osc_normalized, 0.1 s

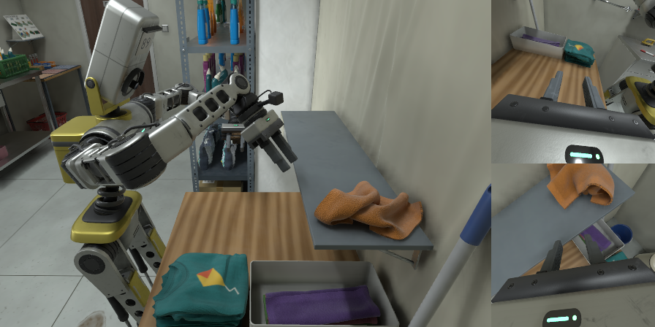R 540 -242 1219, 61 -28 -74, -42 -91 0, 43. L 391 167 1073, 0 -96 -28, -100 0 0, 39. Base. Camera 462 -931 1559, -3 89 -45, 100 3 -1

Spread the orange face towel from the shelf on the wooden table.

[0.070, -0.012, 0.002, -0.006, -0.007, -0.072, 0.23, 0.000, 0.000, 0.000, 0.000, 0.000, 0.000, 0.29, 0.000, 0.000, 0.000]
